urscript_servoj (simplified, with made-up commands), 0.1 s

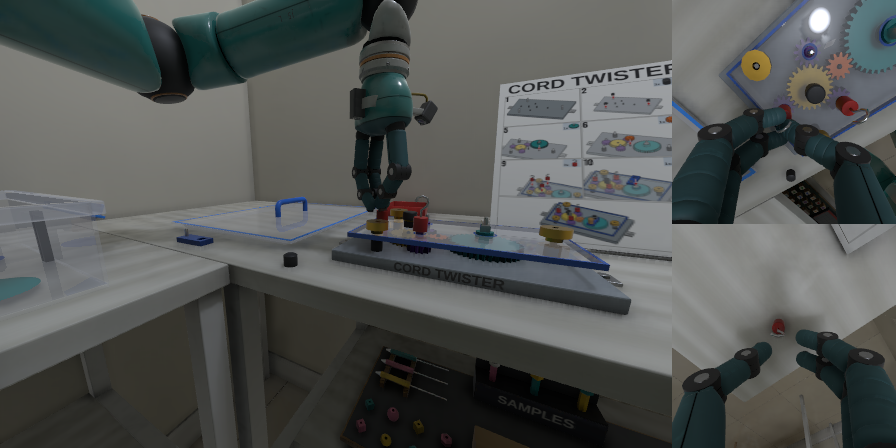R joints 136 103 -104 100 104 -85 59, 488 -440 67, 0 -1 -100, 81 -59 1, 22, tips 0 -20 146, 12 19 146, -12 19 146. L joints 111 65 -59 112 -83 100 -58, 478 143 67, 1 0 -100, -66 -75 0, 0, tips 0 5 141, 12 -6 143, -12 -3 144. Torso joints 307. Base. Head 28 12. Camera 167 43 103, 86 46 -20, 47 -88 0
right: servoj([2.3766, 1.7933, -1.8112, 1.7457, 1.8210, -1.4871, 1.0282])
right: rq_move(210)
right: set_thumb([0.000, -0.020, 0.146])
right: set_index([0.012, 0.019, 0.146])
right: set_middle([-0.012, 0.019, 0.146])
left: servoj([1.9338, 1.1294, -1.0287, 1.9601, -1.4564, 1.7458, -1.0037])
left: rq_move(255)
left: set_thumb([0.000, 0.005, 0.141])
left: set_index([0.012, -0.006, 0.143])
left: set_middle([-0.012, -0.003, 0.144])
set_torso([0.307])
set_base([0.000, 0.000, 0.0000])
set_head([0.4891, 0.2080])

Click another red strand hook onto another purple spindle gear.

right: servoj([2.3782, 1.7909, -1.8101, 1.7433, 1.8216, -1.4895, 1.0287])
right: rq_move(211)
right: set_thumb([0.000, -0.020, 0.145])
left: servoj([1.9261, 1.1250, -1.0395, 1.9541, -1.4575, 1.7501, -1.0080])
left: set_thumb([0.000, 0.006, 0.141])
left: set_index([0.012, -0.007, 0.144])
left: set_middle([-0.012, -0.005, 0.144])
set_base([0.000, 0.000, -0.0001])
